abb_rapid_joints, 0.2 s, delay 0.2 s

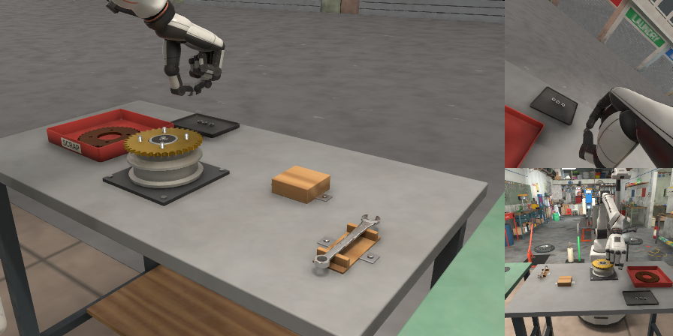R joints -10 15 99 -27 33 19, 724 100 124, 5 -1 -100, 100 -6 5, 0, tips 24 51 154, 26 79 157, 9 64 91, -14 60 81, -31 59 74. Torso joints 409. Base. Camera 18 -751 409, 66 64 -39, 69 -73 -1
MoveAbsJ [-9.8,15.4,98.6,-27.2,32.6,18.6], vmax, fine, tool0;
g_MoveTo 0.0;
Set_thumb [24.2,51.2,154.3];
Set_index [26.3,78.9,157.2];
Set_middle [9.2,63.6,91.3];
Set_ring [-14.1,60.0,81.4];
Set_little [-30.7,58.5,73.8];
Set_torso [408.7];
Set_base [0.0,0.0,0.0];

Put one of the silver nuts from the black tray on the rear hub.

MoveAbsJ [-5.1,12.7,102.2,-0.7,29.6,-17.0], vmax, fine, tool0;
Set_thumb [25.0,54.2,152.8];
Set_index [26.5,75.7,155.2];
Set_middle [9.2,63.2,91.6];
Set_ring [-14.5,59.5,81.5];
Set_little [-30.0,58.1,74.6];
Set_base [0.2,-0.2,0.0];
